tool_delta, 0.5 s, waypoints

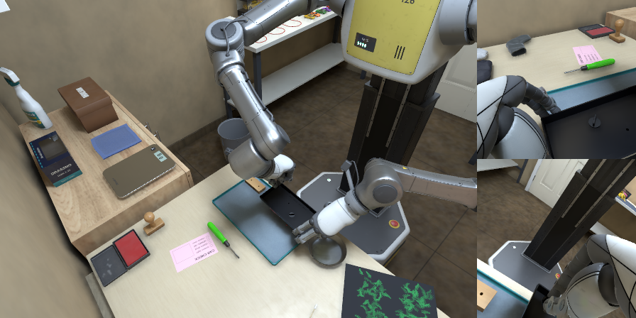R 60 671 573, 2 100 6, 78 -5 63, 0, tips 18 45 134, 18 58 135, 7 49 67, -11 46 61. L 143 718 455, -26 89 38, 77 -4 63, 82, tips 11 -2 134, 26 -100 135, 7 -100 135, -11 -47 60. Base. Camera 777, -6 70 71, 100 8 0

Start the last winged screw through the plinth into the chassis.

R445499516495502500501t500511496i502489496m500500500r500498502 L501500500501499499486t500468498i500515501m500515499r500501500 B500500500
